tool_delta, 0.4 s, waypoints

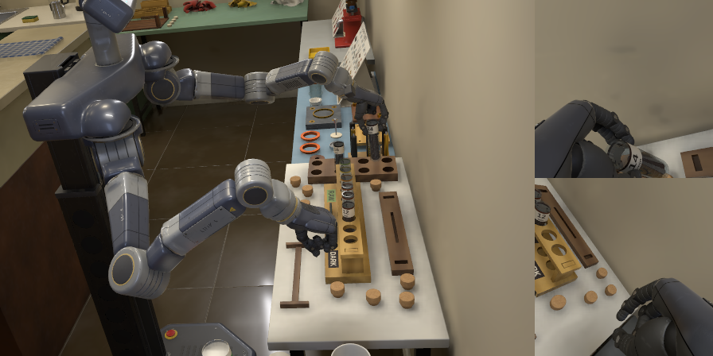R 20 712 917, 0 100 0, 94 0 34, 0, tips 17 47 121, 21 73 125, 5 33 83, -10 40 66, -21 39 59. L 218 701 1443, 7 100 3, -96 8 -27, 24, tips 15 -26 124, 24 -66 125, 6 -65 125, -10 -41 57, -22 -41 51. Base. Camera 929, -6 50 87, 99 11 0

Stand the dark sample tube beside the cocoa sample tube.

R500500499500500500501t498500499i501501501m500500500r500500500l500500500 L578561477503501500486t500490498i500504499m501505499r500500500l501501501 B500500500
